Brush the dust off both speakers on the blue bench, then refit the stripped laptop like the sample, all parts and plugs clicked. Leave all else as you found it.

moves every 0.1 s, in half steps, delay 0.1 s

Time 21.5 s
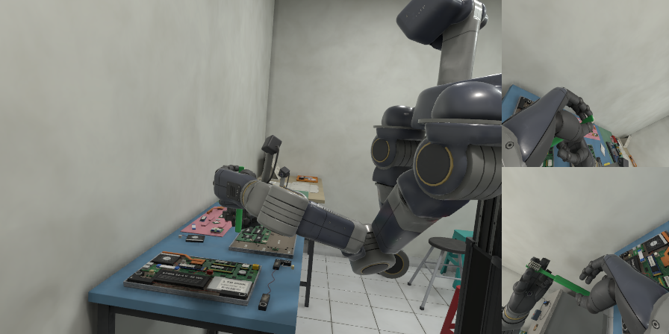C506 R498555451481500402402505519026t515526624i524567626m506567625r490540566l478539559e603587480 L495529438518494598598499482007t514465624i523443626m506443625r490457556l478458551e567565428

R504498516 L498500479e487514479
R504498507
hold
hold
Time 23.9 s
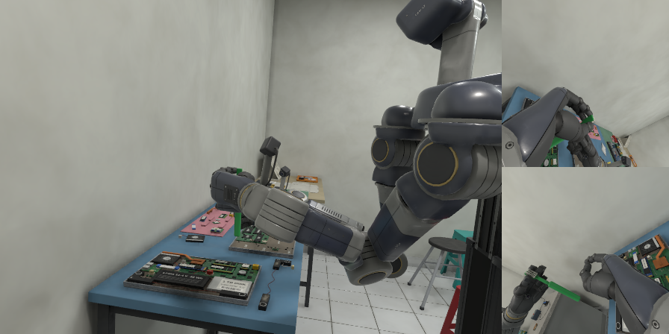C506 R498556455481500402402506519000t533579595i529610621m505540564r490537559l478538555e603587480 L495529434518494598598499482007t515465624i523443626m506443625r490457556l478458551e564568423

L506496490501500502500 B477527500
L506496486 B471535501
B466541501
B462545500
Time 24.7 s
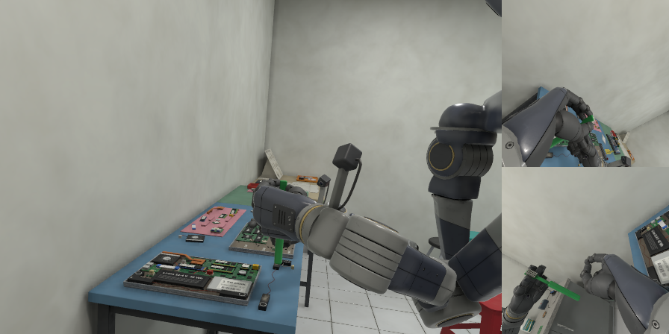C506 R520555415481500402402505519000t533578595i529610621m505540564r490537559l478537554e623587444 L517529394518494598598500482007t515465624i523443626m506443625r490457556l478458551e584568387

B466541500
B471534500
B478526500
B485518500
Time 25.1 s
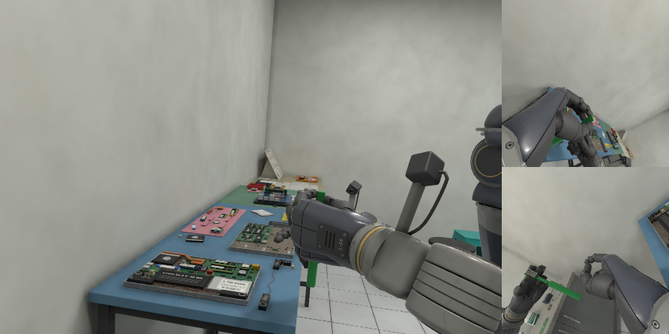C506 R531555395481501402402505519000t533578595i529610621m505540564r490537559l478537554e634587423 L528529374517493598598500482007t515465624i524443626m506443625r490457556l478458551e596568366

B492509501
hold
hold
hold
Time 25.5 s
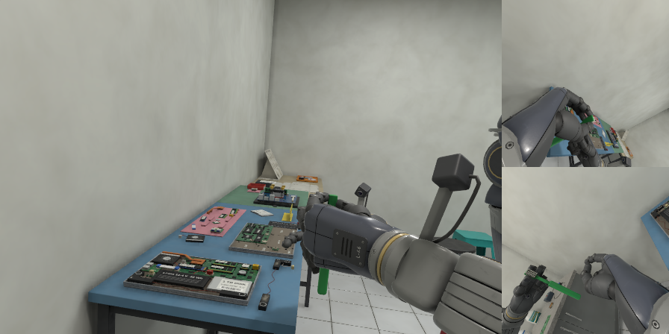C506 R533555392482501402402505518000t533578595i529610621m505540564r490537559l478537554e637587417 L530529370517494598598500483007t515465624i524443626m506443625r490457556l478458551e599568361

hold
hold
hold
hold
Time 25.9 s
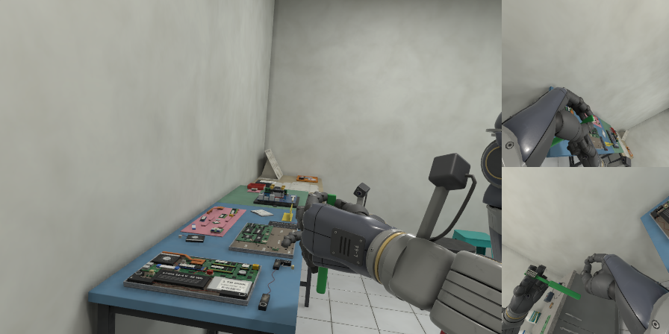C506 R533555392482500402402505518000t533578595i529610621m505540564r490537559l478537554e637587417 L530529370517494598598500483007t515465624i524443626m506443625r490457556l478458551e599568361

hold
R496510527519504497500 L480502530484500508500
R489520555539508494500 L456504565465500515500
R485524573553510489500 L440506586454500519500
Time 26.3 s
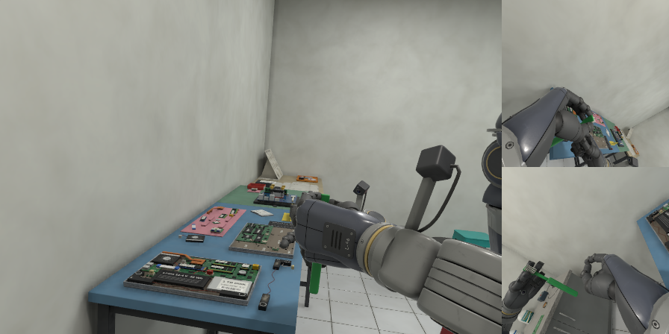C506 R532558398479515403403504522000t533578595i529610621m505540564r490537559l478537554e635587423 L525530377518507598598503482007t515465624i524443626m506443625r490457556l478458551e596567360

R483528578559512488500 L434508596448502522500
R482530581560514490500 L432508601445502523500e453462517
R483534578561514492500 L434506600445502523500e453456522
R484542575561516492500 L439506596449504523500e454454519
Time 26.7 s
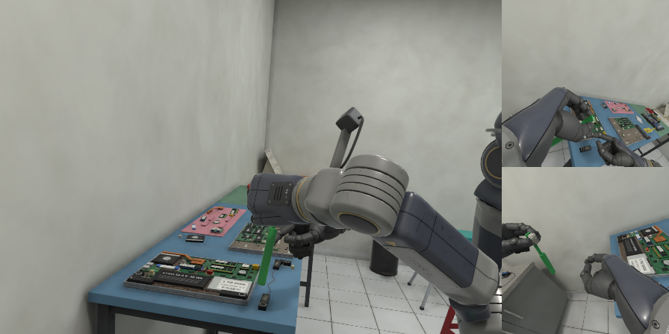C506 R528566414473552419405500531000t533578595i529610621m505540564r490537559l478537554e631584435 L511534396517543589597509478007t515465624i524443626m506443625r490457556l478458551e588562362

R483550573562518493500 L446506588452504520500
R488554556558518495500e503496505 L471502580454504519500
R493554535554518495500 L501498573455506518500
R504550512555518497500 L526502579451508518500
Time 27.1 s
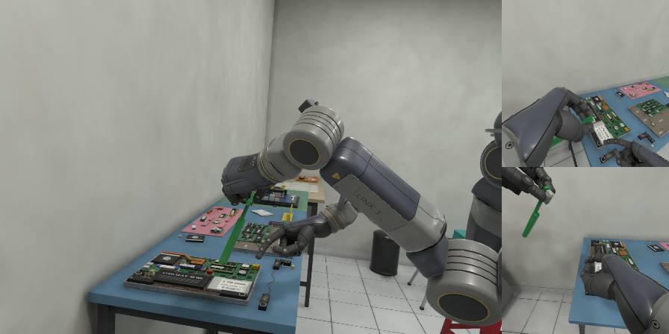C506 R524579430468583454410488541000t533578595i529610621m505540564r490537559l478537554e630583441 L501536414512574566594512469007t515465624i524443626m506443625r490457556l478458551e580553366

R511548490558518500500 L538514584445510519500
R512546483559520502500 L541538585442510518500
R510546484557520502500 L539562581446510516500
R510548484557520502500 L535576574451510514500
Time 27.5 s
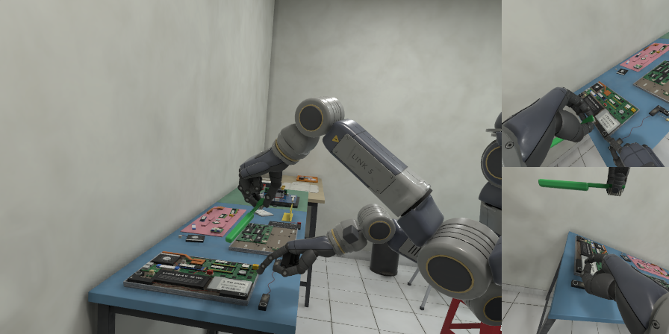C506 R525590431464593497416469545000t533578595i529610621m505540564r490537559l478537554e635586427 L508543431505596528590508457007t515465624i524443626m506443625r490457556l478458551e579546370

R510546484555520503500 L531580565457510513500
R511544486554518504500 L524592548469508509500
R512544487552516505500e521494453 L515608526482504505500
R507532487538510505500e510496479 L507618510492500502500
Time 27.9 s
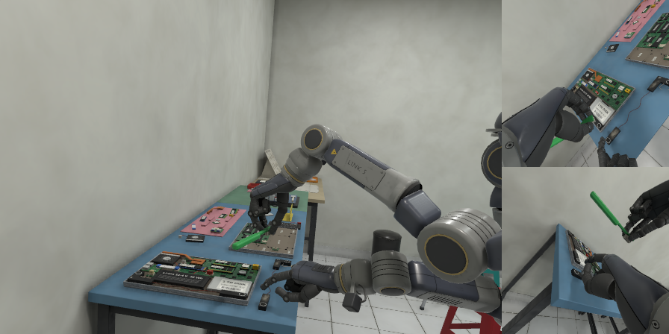C506 R527600430464585538423449540000t533578595i529610621m505540564r490537559l478537554e642586408 L513563443499600499587501450007t515465624i524443626m506443625r490457556l478458551e581542373

R504514494522506504500e502500499 L503618501498500501500
R502504499 L504594498
L504560498
R503498501502500499500 L502526499
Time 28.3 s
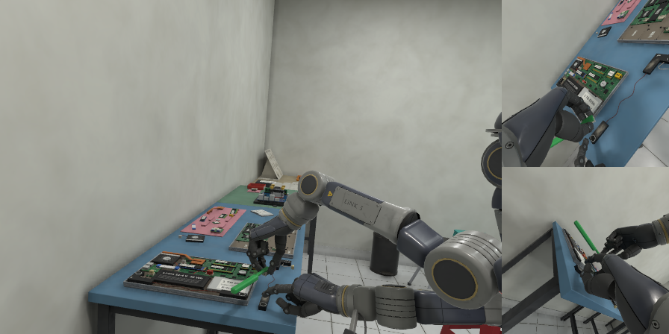C506 R527603429463577551426442535000t533578595i529610621m505540564r490537559l478537554e644586406 L514587444498600497586500450007t515465624i524443626m506443625r490457556l478458551e583550370

L501510497
hold
hold
hold
hold
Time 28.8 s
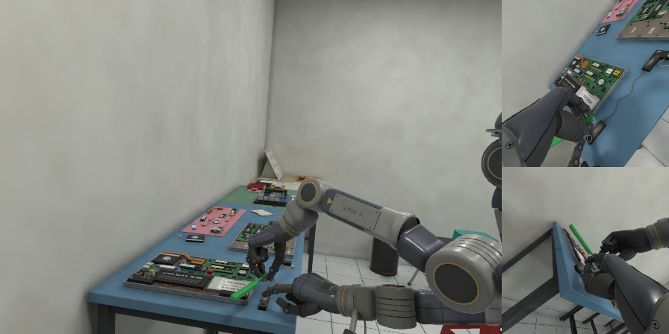C506 R527603429464577552426442534000t533578595i529610621m505540564r490537559l478537554e644586406 L514589444498600497587500450007t515465624i524443626m506443625r490457556l478458551e583550369

hold
L503496496
hold
Lm499513494
hold
L501498497
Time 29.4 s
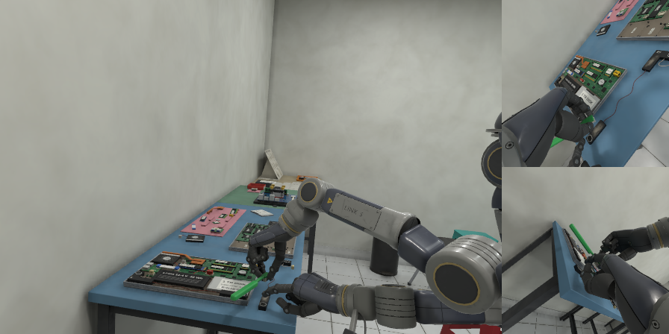C506 R527603429464577552426442534000t533578595i529610621m505540564r490537559l478537554e644586406 L514588444498600497587500450007t515465624i524443626m505443625r490457556l478458551e583551369

R503502496 L502502495
R503516496500502500500 L504520489501498502500
R502526495 L506536486502496504500
R503524496 L506536490
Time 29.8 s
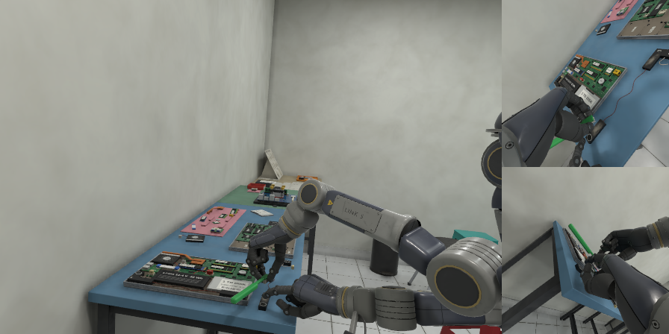C506 R527605429464577552426442535000t533578595i529610621m505540564r490537559l478537554e644586406 L514590443498600497587500450007t515465624i524443626m504443625r490457556l478458551e584552369

R503518496 L503528496
R504514498 L501522497
R502514499 L501516497
L499510498
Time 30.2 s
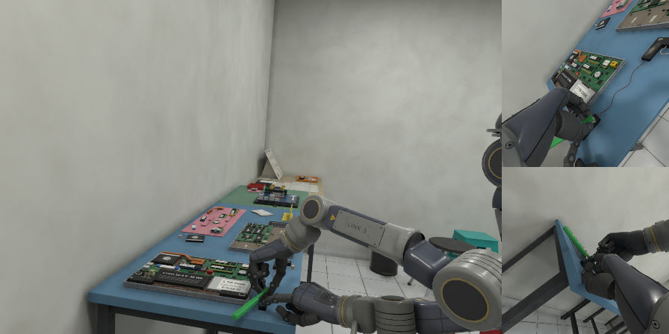C506 R528608428463577552427442535000t532581591i529610621m505540564r490537559l478537554e644586406 L515597442497600498587502451007t515465624i524443626m504443625r490457556l478458551e585555367

R500510500t501496505 L500504500
Rt501495506
Rt501494506
Rt501494507i500499501 L500502496
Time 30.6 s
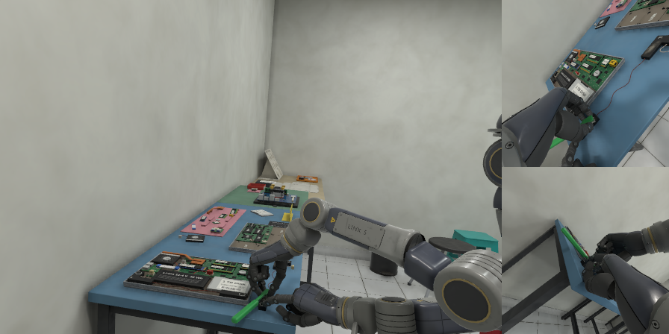C506 R528609428463577552427441535000t532582590i529610621m505540564r490537559l478537554e644586406 L515598442497600498587502451007t514465624i524444626m504443625r490457556l478458551e585555367

Rt501493508 L495504482
Rt502492508 L495506476
Rt502491509 L499506494
Rt502491509 L505506518
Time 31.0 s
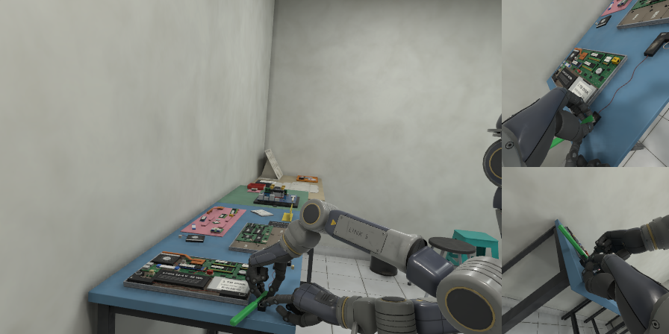C506 R528609428463577552427441535000t532581591i529610622m505540564r490537559l478537554e644586406 L514598440497600498587502451007t514465624i524443626m504443625r490457556l478458551e585558365

Rt502490509 L509504531
Rt502490510 L511504530
Rt502490510 L504506504
Rt502490510 L498504479
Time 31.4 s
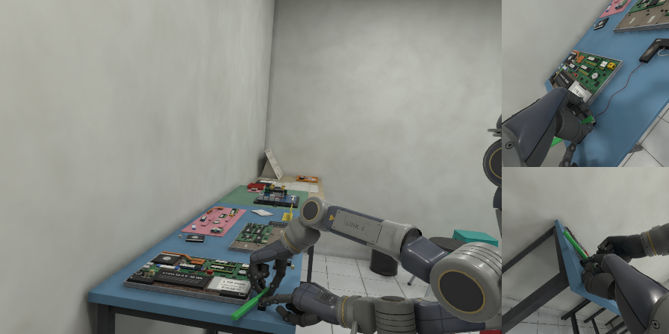C506 R528608428463577552427441535000t532580592i529610622m505540564r490537559l478537554e644586407 L515598445497600498587502451007t514465624i524444625m504443625r490457556l478458551e584553368

Rt502489510 L493504463
Rt502489511 L493506468e512522487
Rt502488511 L498506492
L507506519
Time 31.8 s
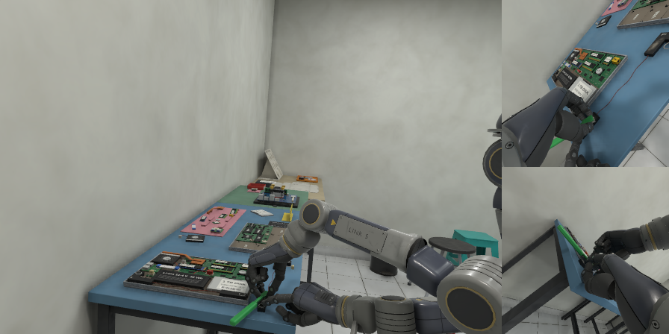C506 R528608428463577552427441535000t532580593i529609622m505540564r490537559l478537554e644586407 L514598440497600498587502451007t514465624i524444625m504443625r490457556l478458551e585557366

Rt502488511 L510504533
Rt502488511 L510504529
L504506503
Rt502487511 L497504477
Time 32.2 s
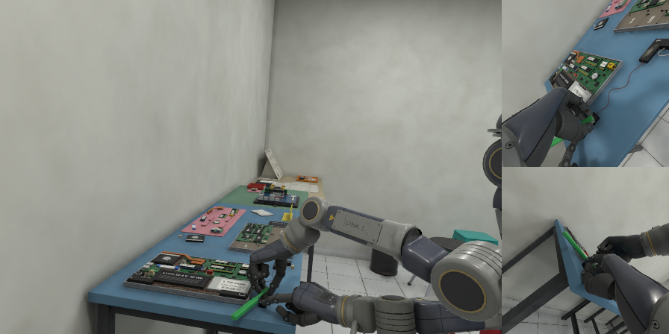C506 R527608428463577552427441535000t533579593i529609622m505540564r490537559l478537554e644586407 L515598445497600498587502451007t514465624i524444625m504443625r490457556l478458551e584553369

Rt502487512 L494504465i496518492
L495506469
Rt502487512 L501506493
Rt502486512 L506504517
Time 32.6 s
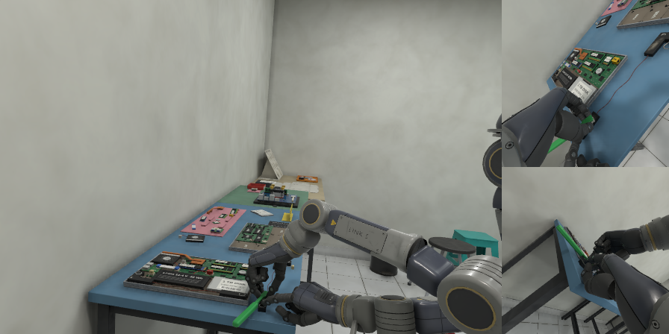C506 R527608428463577552427441535000t533579594i529609622m505540564r490537559l478537554e644586407 L514598440497600498587502451007t514465624i520443626m504443625r490457556l478458551e586557366

L509504531
L510504529
L504504504
L498504479
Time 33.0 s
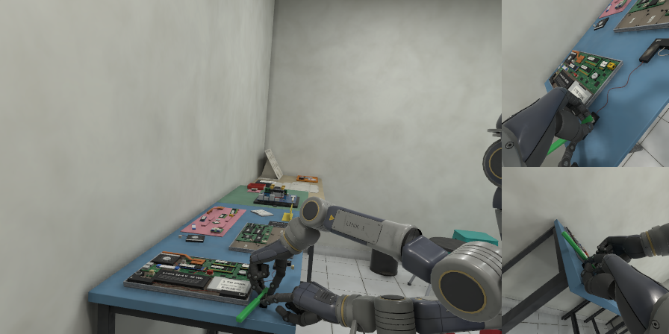C506 R527608428463577552427441535000t533578594i529609622m505540564r490537559l478537554e644586407 L515598445497600498587502451007t514465624i520443626m504443625r490457556l478458551e584553368

L494504465
Rt502486512 L494506467
L501506493t503470487i500520491
L505504520
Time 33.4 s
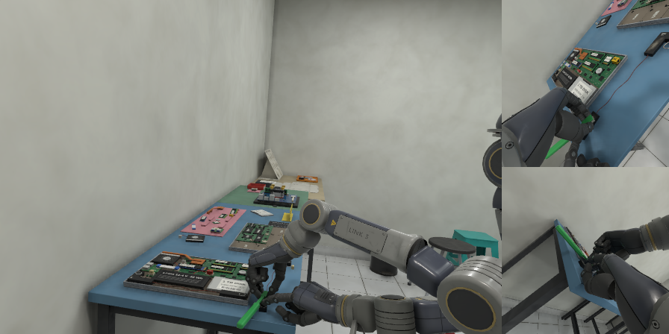C506 R527608428463577552427441535000t533578594i529609622m505540564r490537559l478537554e644586407 L514598440497600498587502451007t515465624i520443626m504444625r490457556l478458551e585557366

L509504531
L511502530
L507488519t503470487i498518492m501512494
L503470505
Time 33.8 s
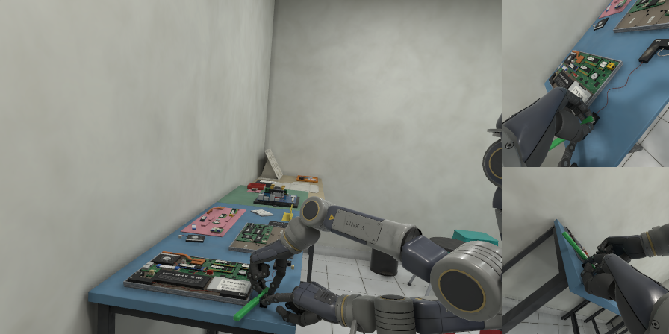C506 R527608428463577552427441535000t533578594i529609622m505540564r490537559l478537554e644586407 L515598445497600498587501451007t514465624i522444625m504443625r490457556l478458551e584553368

Rt502486511 L495458489
L491460482t504470487i495515493m500514493
L493474486
L497486495
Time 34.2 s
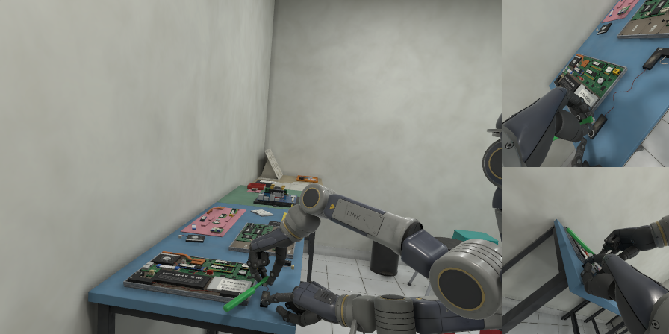C506 R527608428463577552427441535000t533578594i529609622m505540564r490537559l478537554e644586407 L514590444497600498587502451007t512465624i524445625m507442626r490457556l478458551e584552369

Rt501487511 Lt506470487i497516493m498515492
hold
hold
Rt501488511
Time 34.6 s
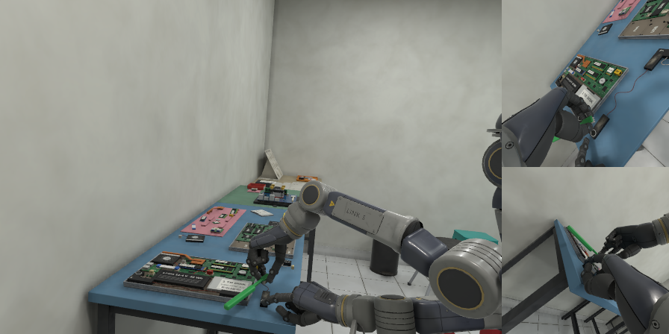C506 R527608428463577552427441535000t533578593i529609622m505540564r490537559l478537554e644586407 L514589443497600498587502451007t513465624i525445625m505442626r490457556l478458551e584552369

Lt507470486i495515493
hold
L500500500
Rt502488510
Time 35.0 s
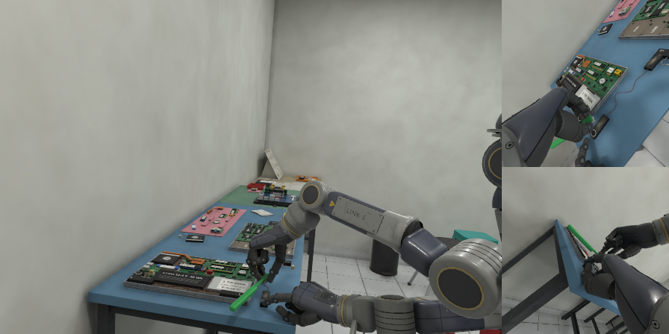C506 R527608428463577552427441535000t532578593i529609622m505540564r490537559l478537554e644586407 L514589443497600498587502451007t515465624i522444625m505443625r490457556l478458551e584552369

Lt505470487i498518492m500513494
Rt502489510
hold
L502504499496500502500
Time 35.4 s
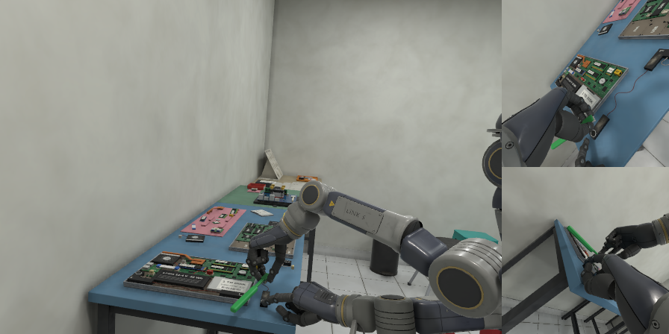C506 R527608428463577552427441535000t533578593i529609622m505540564r490537559l478537554e644586407 L514590444497600498587502451007t515465624i526445625m505443625r490457556l478458551e584552369

L504520498483496506500
Rt501490510 L504534498473492509500
L503532496481494507500
L501528497
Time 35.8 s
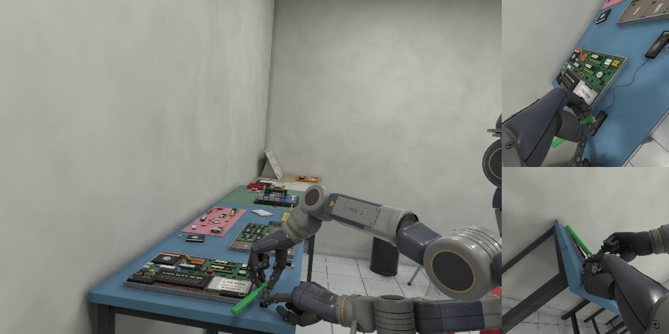C506 R527608428463577552427441535000t533579593i529609622m505540564r490537559l478537554e644586407 L514595443493599484589499454007t515465624i526445625m505443625r490457556l478458551e583547371

L501524497
L499518494
L498510483
L498508474
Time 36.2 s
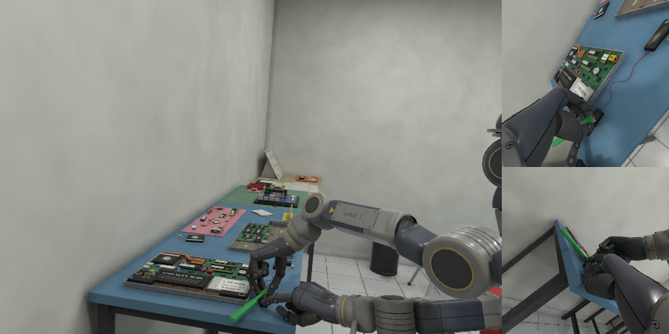C506 R527608428463577552427441535000t532579592i529609622m505540564r490537559l478537554e644586407 L514598442492598484589500455007t515466624i526445625m505443625r490457556l478458551e582547371

Rt502490510 L500508491
L504508516
L506508530
L508508529
